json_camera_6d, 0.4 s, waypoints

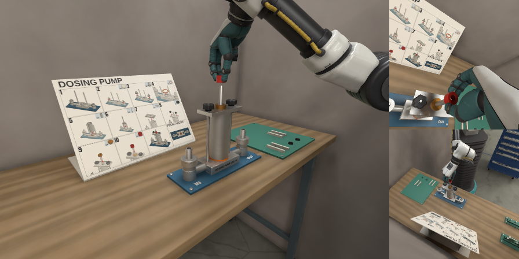R 72 -144 528, 2 94 33, -34 -31 89, 18, tips 15 30 125, 23 63 125, 6 62 125, -10 43 56, -22 42 51. Base. Camera 1133, -1 -95 -33
{"arm": {"position": [0.072, -0.144, 0.528], "rotation": [-0.939, 0.129, -0.319, -0.343, -0.307, 0.888], "gripper": 0.018, "thumb": [0.015, 0.030, 0.125], "index": [0.023, 0.063, 0.125], "middle": [0.006, 0.062, 0.125], "ring": [-0.010, 0.043, 0.056], "little": [-0.022, 0.042, 0.051]}, "base": [0.000, 0.000, 0.000]}

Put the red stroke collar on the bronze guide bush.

{"arm": {"position": [0.072, -0.116, 0.538], "rotation": [-0.939, 0.139, -0.315, -0.343, -0.310, 0.887], "gripper": 0.004, "thumb": [0.015, 0.043, 0.121], "index": [0.023, 0.059, 0.124], "middle": [0.006, 0.054, 0.122], "ring": [-0.010, 0.043, 0.056], "little": [-0.021, 0.041, 0.051]}, "base": [0.000, 0.000, 0.000]}
